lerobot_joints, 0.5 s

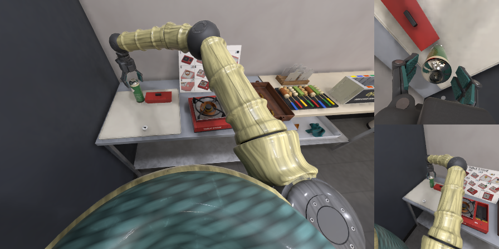R joints 105 4 63 58 -63 -77 -158, 924 99 165, 1 0 -100, -43 90 0, 88. Torso joints 614. Head -17 53. Camera 122 -22 655, 58 -18 -80, -30 -95 0
{"j1.pos": 105.4, "j2.pos": 4.0, "j3.pos": 62.9, "j4.pos": 57.9, "j5.pos": -63.0, "j6.pos": -77.1, "j7.pos": -158.4, "grip.pos": 79, "t1.pos": 614.2, "pan.pos": -17.4, "tilt.pos": 52.7}

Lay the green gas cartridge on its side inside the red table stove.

{"j1.pos": 104.9, "j2.pos": 3.9, "j3.pos": 62.4, "j4.pos": 58.2, "j5.pos": -63.2, "j6.pos": -76.2, "j7.pos": -158.2, "grip.pos": 79, "t1.pos": 614.2, "pan.pos": -17.3, "tilt.pos": 52.7}
